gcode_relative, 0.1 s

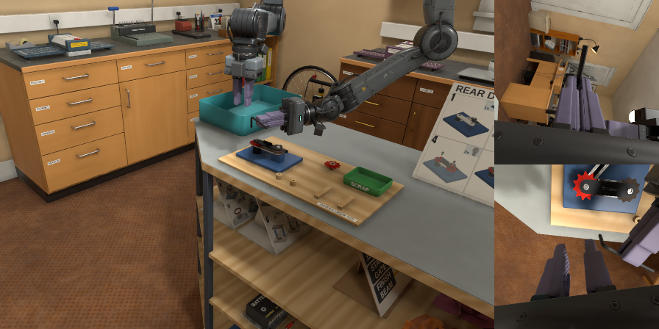R 444 -50 1064, 0 0 -100, -26 97 0, 22. L 453 29 1028, 91 -41 -4, 4 -1 100, 5. Base. Camera 1254 641 1409, -69 -56 -46, -65 76 4

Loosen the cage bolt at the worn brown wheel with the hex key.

T1 G91 G1 X1.5 Y7.7 Z-0.6 A-0.1 B0.0 C9.2 S21.6
T2 G91 G1 X0.3 Y-0.4 Z-0.3 A0.0 B-0.2 C-0.1 S0.0
